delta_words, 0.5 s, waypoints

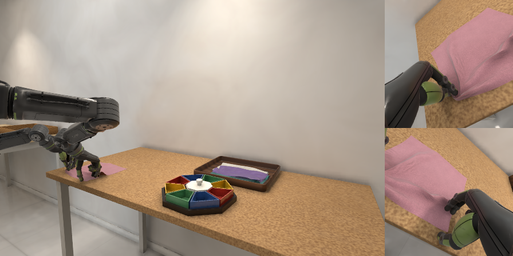R -468 368 989, -4 100 3, 52 0 85, 46, tips 15 16 124, 24 77 125, 6 78 125, -10 40 66, -21 39 60. L -621 372 1102, 4 100 -3, -54 0 -84, 0, tips 10 -52 122, 24 -45 124, 6 -66 123, -10 -43 56, -22 -42 51. Base. Camera 386, 0 14 99, 100 -1 0

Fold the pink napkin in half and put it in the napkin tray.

R down 6 cw 1 open 1t500499500i500500500m500500500r500500500l500500500 L right 1 down 1 cw 1t510470482i493515492m499512496r500500500l501501500 B500500500
